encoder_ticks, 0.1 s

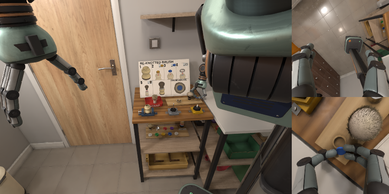R joints -18 55 71 82 -66 -15, 312 -537 13, 6 31 -95, 98 -19 0, 15, tips 0 -17 128, 12 14 129, -12 16 130. L joints -5 143 116 -41 64 -73, 411 361 478, 0 0 -100, 0 -100 0, 126, tips 0 75 145, 12 -74 147, -12 -74 147. Torso joints 827. Base. Camera 84 460 636, 50 -69 -53, -83 -56 -5
1848,2679,2858,2984,1296,1873,15,0,-17,128,12,14,129,-12,16,130,1989,3678,3372,1578,2779,1219,126,0,75,145,12,-74,147,-12,-74,147,827,0,0,2048

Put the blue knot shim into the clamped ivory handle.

1841,2687,2865,2992,1298,1877,12,0,-15,129,12,13,130,-12,14,130,1989,3678,3372,1578,2779,1219,126,0,75,145,12,-74,147,-12,-74,147,827,0,0,2048
